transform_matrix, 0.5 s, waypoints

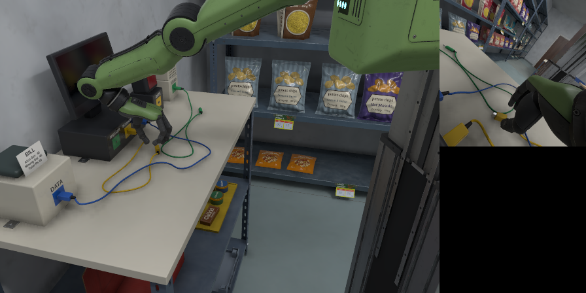R 430 -407 49, -16 -1 -99, -98 13 16, 30, tips 20 19 125, 21 65 126, 4 65 125, -12 48 116. Base. Camera 410 525 539, -15 -86 -49, -99 17 0
matrix: -0.122 -0.980 -0.160 0.430 -0.992 0.126 -0.015 -0.407 0.035 0.157 -0.987 0.049; gripper: 0.030; thumb: 0.020 0.019 0.125; index: 0.021 0.065 0.126; middle: 0.004 0.065 0.125; ring: -0.012 0.048 0.116
base: 0.000 0.000 0.000

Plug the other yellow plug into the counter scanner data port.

matrix: 0.056 -0.993 -0.105 0.413 -0.998 -0.053 -0.034 -0.443 0.028 0.107 -0.994 0.030; thumb: 0.020 0.019 0.124; ring: -0.012 0.047 0.116
